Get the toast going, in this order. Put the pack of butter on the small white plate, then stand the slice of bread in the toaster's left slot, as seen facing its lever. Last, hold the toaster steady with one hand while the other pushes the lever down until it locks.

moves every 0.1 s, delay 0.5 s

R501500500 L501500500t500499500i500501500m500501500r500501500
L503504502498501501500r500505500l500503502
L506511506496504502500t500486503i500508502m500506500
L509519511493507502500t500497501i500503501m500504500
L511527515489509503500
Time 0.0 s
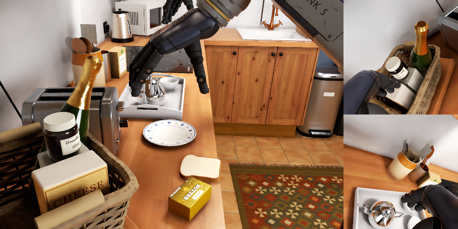C525 R506537505499600498420501560096t515488623i521606624m504606625r487607622l472604602e576508549 L499544376496600504600504502096t515512623i521394624m504394625r487393622l472396602e572536325

L513532517487511504500
L514533517487512505500e505511500
L515533517487512505500e504509501
L514534517487511504500e502509501
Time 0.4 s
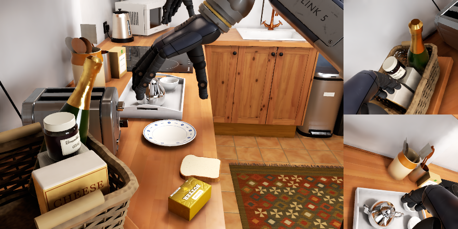C525 R506537504499600498420501560096t515488623i521606624m504606625r487607622l472604602e575508549 L500548378495600500600505498091t515505625i521399625m504398625r487398622l472398604e572537325

L514534517487511504500
L514534517487512504500
L514534517488512504500
L515534517488512504500
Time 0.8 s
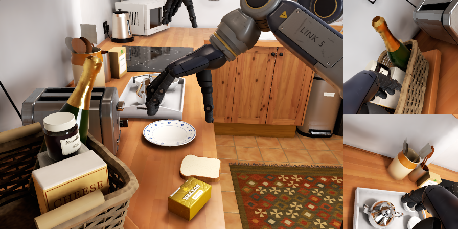C525 R506537505499600498420501560096t515488623i521606624m504606625r487607622l472604602e575508549 L506564385486597480597509478094t515508624i521399625m504398625r487398622l472399604e575543325

L514536516487511505500e494507508
L513538515487511505500e492506509
L509541510490509503500e497509507
L504543504494506502500e502512505
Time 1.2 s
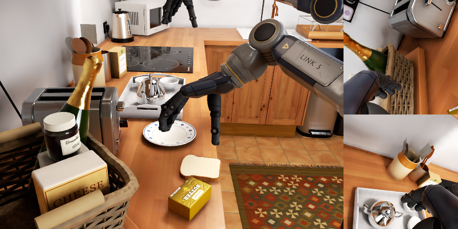C525 R506537505499600498420501560096t515488623i521606624m504606625r487607622l472604602e575508549 L510577391477591466592509461094t515508624i521399625m504398625r487398622l472399604e575546326

L500537498497503501500
L498527495
L499515497
L500506499500500500500
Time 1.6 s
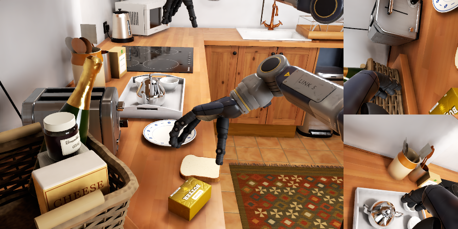C525 R506537505499600498420501560096t515488623i521606624m504606625r487607622l472604602e575508549 L515595398463580453582505444094t515508624i521399625m504398625r487398622l472399604e573551330

hold
hold
hold
hold
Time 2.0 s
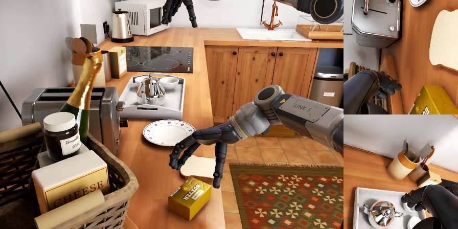C525 R506537504499600498420501560096t515488623i521606624m504606625r487607622l472604602e575508549 L514608397461579452581504441094t515508624i521399625m504398625r487398622l472399604e575555331

L502499499
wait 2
L501500499t500499500i500501500m500501500r500501500
L500506498t500495500i500505500m500505500r500505500l500504502
L499514496
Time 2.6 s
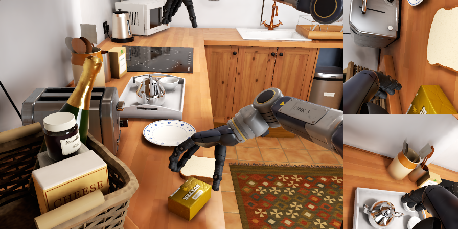C525 R506537505499600498420501560096t515488623i521606624m504606625r487607622l472604602e575508549 L514608397462579452581504441094t515508624i521399625m504398625r487398622l472399604e575555331

L499520496t500495500i500504500m500505500r500505500
L500523496t500499500i500499500m500501500r500504500l501503501
L501520498t500490501i500505501m500503500
L501514499t500498500i500503500l501500500
L501507500t500492500i500503500l500500501
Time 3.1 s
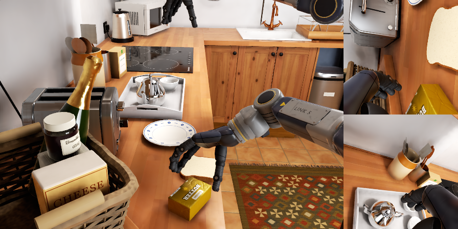C525 R506537505499600498420501560096t515488623i521606624m504606625r487607622l472604602e575508549 L514610396462579452581503441087t515504625i521402626m504401625r488401622l472401605e576556331

L501502500t500503499i500499499
hold
L501500500
Lt500496500i500504500m500504500r500504500l500504502
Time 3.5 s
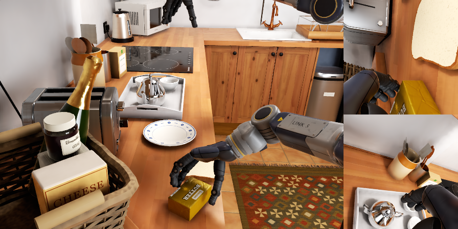C525 R506537505499600498420501560096t515488623i521606624m504606625r487607622l472604602e575508549 L514619395462579452581503441077t515498625i521406626m504405625r488406622l473405607e578560331

Lt500494500i500506500m500505500r500505500l500505502
Lt500494500i500506500m500505500r500505500
Lt500495500i500505500m500505500r500505500l500505500
Lt500495500i500500501m500505500r500505500
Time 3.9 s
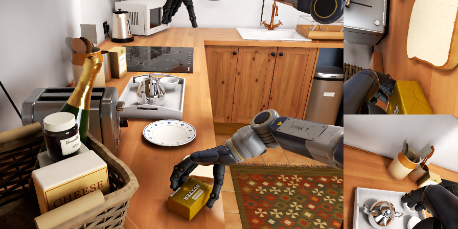C525 R506537505499600498420501560096t515488623i521606624m504606625r487607622l472604602e575508549 L514620395462579452581504441077t515498624i521407625m504406625r488406622l473406608e578560332

Lt500495500i500499500m500505500r500505500l500503500
Lt500495500m499500500r500501500l500505500
Lt499500500i500499500m499500500l500501500
Lt500494500i500502500m500502500r500501500
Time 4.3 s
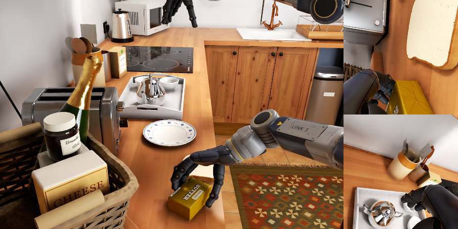C525 R506537505499600498420501560096t515488623i521606624m504606625r487607622l472604602e575508549 L514620395462579452581504441067t515493624i521412625m504411625r488411621l473411609e578560332

Lt501487499i500506500m501504499
Lt501483498i500508500m501506499r500503500
hold
Lt501483498i500508500m500508499l500502500
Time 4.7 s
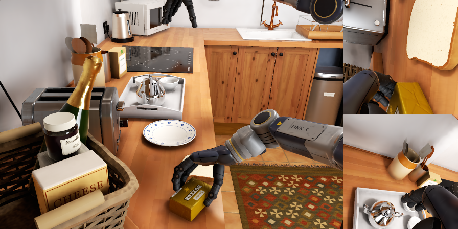C525 R506537505499600498420501560096t515488623i521606624m504606625r487607622l472604602e575508549 L514620395462579452581503441061t515489624i521412625m504414625r488414622l473418609e578560332

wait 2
L501489500500503500500r500503500e496489495
L501477500500506500500e495480490
R502499500 L501465505500510501500e494473488
L501458512500513501500t498482498r501503500
L499462525500515500500
L497473537500516500500
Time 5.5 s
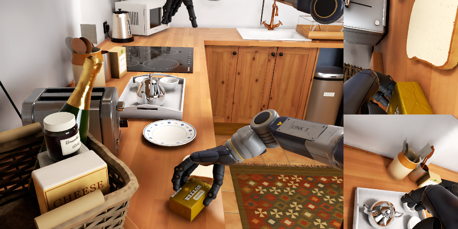C525 R506537505499600498420501560096t515488623i521606624m504606625r487607622l472604602e575509549 L514620395462579452581503441057t516487624i521415626m504415625r487414622l473418609e578558331

L496485544500515500500e470488520
L495493548500514500500e469494526
L495498549500513501500e471499529
L495499549500513501500e473499531
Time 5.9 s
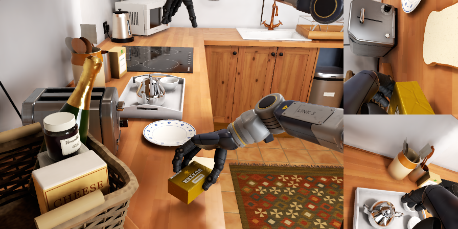C525 R506536504499600498420501560096t515488623i521606624m504606625r487607622l472604602e575508549 L513607398455579458572504430057t517487624i521415626m504415625r487415622l473418609e576549327

L496499548501513500500e475497532
L496499548501513500500e477495532
L495499548500513500500e479495534
L494498548500513501500e481494535
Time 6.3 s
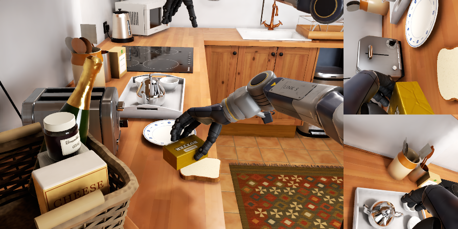C525 R506537505499600498420501560096t515488623i521606624m504606625r487607622l472604602e575508549 L510599419446579470551503414057t516487625i521415626m504415625r488415622l473418609e560543337

L495499548501513501500e483492536
L495499548501512500500e485491537
L495501547501512500500e488493537
L496506543501512500500e491495536
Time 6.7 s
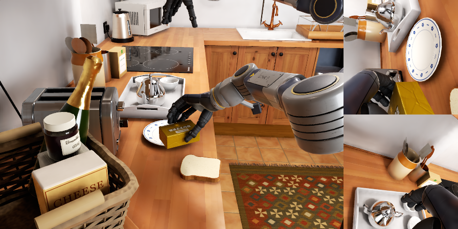C525 R506537505499600498420501560096t515488623i521606624m504606625r487607622l472604602e576508549 L507599439442579480536503407057t516487625i521415626m504415625r488415622l473418609e552542348

L497517531500509501500t497482497e496504528
L498527518500505501500e501515519
L500527507501503500500e503517511
L501521500
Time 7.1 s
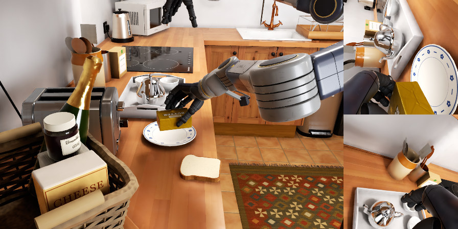C525 R506536505499600498420501560096t515488623i521606624m504606625r487607622l472604602e576508549 L504599461439579491518503402057t516487625i521415626m504415625r488415622l473418609e544538364

L501511497
hold
hold
hold
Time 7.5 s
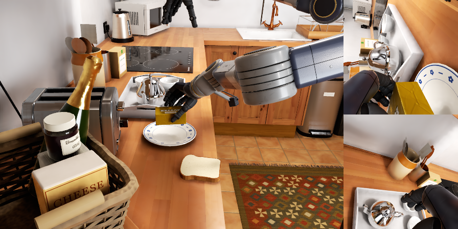C525 R506537505499600497420501560096t515488623i521606624m504606625r487607622l472604602e576508549 L502607477438579499504503400057t515487625i521415626m504415625r488415622l473418609e541540377

L501505499
L501511498
L501512498
L500510498
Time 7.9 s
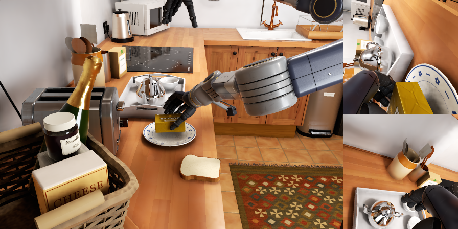C525 R506536505499600497420501560096t515488623i521606624m504606625r487607622l472604602e576508549 L501613477439579501503504400057t515487625i521415626m504415625r488415622l473418609e542544378

L501506499
Lt500482497
hold
hold
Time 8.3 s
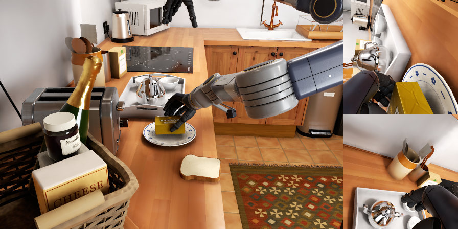C525 R506537505499600497420501560096t515488623i521606624m504606625r487607622l472604602e576508549 L501615477439579501503504400057t515487625i521415626m504415625r488415622l473418609e543546378

Lt500491499i500504500m500504500r500502500
Lt500500501i500499500m500500501r500501500
Lt500501500i500498500m500498500r500498500l500498500
Lt500502500i500497500m500497500r500497500l500497500
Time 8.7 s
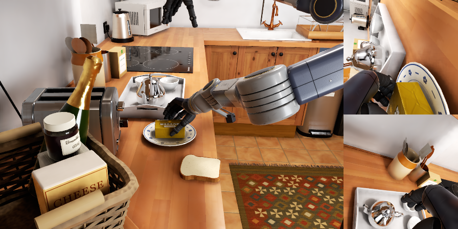C525 R506536505499600497420501560096t515488623i521606624m504606625r487607622l472604602e576508549 L501618476438579501503504400057t515487624i521415626m504415625r488415622l473418609e544549378

Lt500503499i500496500m500496499r500496500
Lt500510500i500493500m500493500r500492500l500493499
Lt500517500i500489501m500486500r500486500l500487496
Lt500519499i500485499m500485500r500484500l500484494
Lt500513498
hold
L501500499
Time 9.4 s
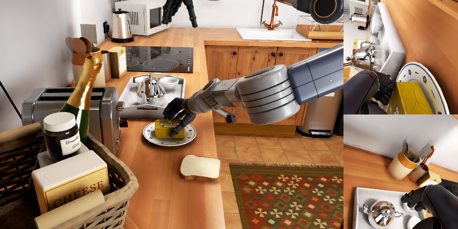C525 R506537505499600497420501560096t515488623i521606624m504606625r487607622l472604602e576508549 L501618476439579501503504400069t515493624i521409626m504409625r488409622l473414609e544549378

Lm500499500l500499500
hold
Ll500498499
hold
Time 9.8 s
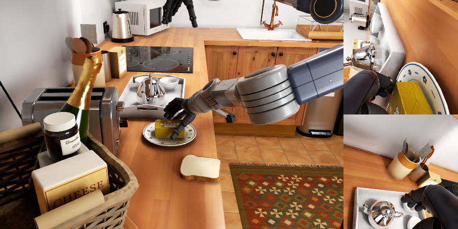C525 R506537505499600497420501560096t515488623i521606624m504606625r487607622l472604602e576508549 L501618476439579501503504400096t515511623i521397625m504395625r487394622l472398603e544549378

hold
hold
hold
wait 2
L501493499
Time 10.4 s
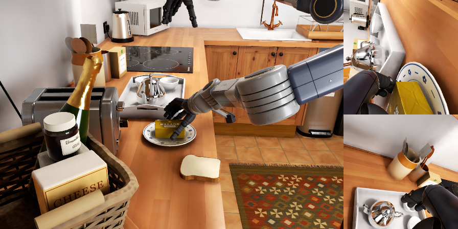C525 R506537505499600497420501560096t515488623i521606624m504606625r487607622l472604602e576508549 L501618476439579501503504400096t515512623i521396625m504394625r487394622l472395602e544549378

L501482499
L502470498501499500500
L504458496502497500500e493475493
L507462492504493500500
L510479487508489501500
L512494484510486501500
L512501483511485501500
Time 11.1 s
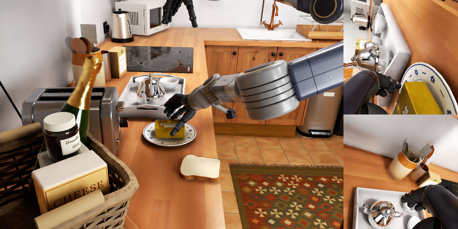C525 R506537505499600497420501560096t515488623i521606624m504606625r487607622l472604602e576508549 L501611476438579501504504400096t515512623i521396625m504394625r487394622l472395602e542544377

L513505483511485500500
L513506483511485500500e525537489
L513506483510485501500e526534492
L513506484510485501500e529533494
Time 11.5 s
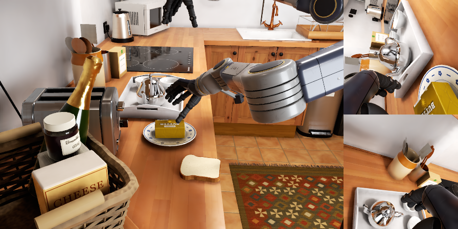C525 R506537505499600497420501560096t515488623i521606624m504606625r487607622l472604602e576508549 L504600472438578500516513402096t515512623i521396625m504394625r488394622l472395602e543544371

L513506484510485501500e530530495
L513506483510485501500e530527496
L513506483511485501500e530525498
L513505484511485501500
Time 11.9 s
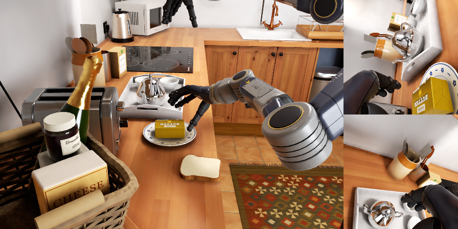C525 R506537505499600497420501560096t515488623i521606624m504606625r487607622l472604602e576508549 L510602465438578499537529412096t515512623i521396625m504394625r488394622l472395602e554562364

L513505484510485500500
L513505484510485500500
L512506483510485501500
L512506483510485501500
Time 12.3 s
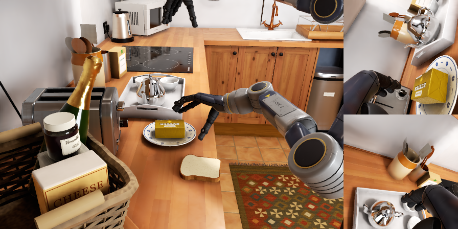C525 R506537505499600497420501560096t515488623i521606624m504606625r487607622l472604602e576508549 L515605458437578497556543429096t515512623i521396625m504394625r488394622l472395602e567575362

L512506483510485500500
L513506483511485500500
L513506483511485500500
L512506483510485500500
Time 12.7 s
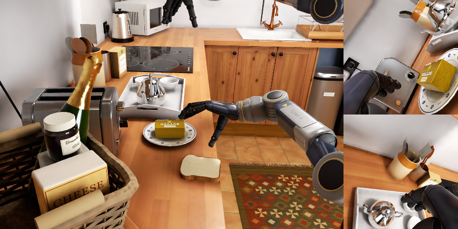C525 R506536505499600497420501560096t515488623i521606624m504606625r487607622l472604602e575508549 L521607450437577495570555454096t515512623i521396625m504394625r488394622l472395602e584586362

L512506484510485500500
L512506484510485501500
L512512485509486500500
L510523487508488500500
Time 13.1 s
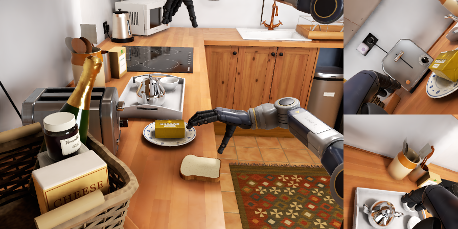C525 R506536505499600497420501560096t515488623i521606624m504606625r487607622l472604602e575508549 L527610443438578494577561481096t515512623i521396625m504394625r488394622l472395602e592589362

L507527491505492500500
L503525495
L502518498
L501508500
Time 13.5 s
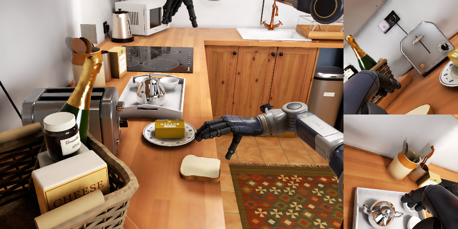C525 R506537505499600497420501560096t515488623i521606624m504606625r487607622l472604602e575508549 L532614436438578492578562509096t515512623i521396625m504394625r488394622l472395602e596591364

hold
hold
hold
hold
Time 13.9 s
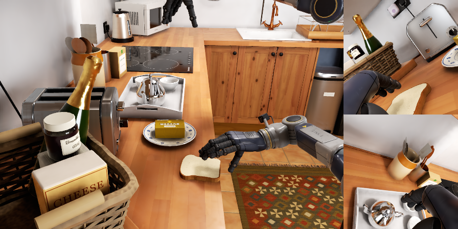C525 R506537505499600497420501560096t515488623i521606624m504606625r487607622l472604602e575508549 L533624434439578492577562517096t515512623i521396625m504394625r488394622l472395602e598592365

hold
hold
hold
hold
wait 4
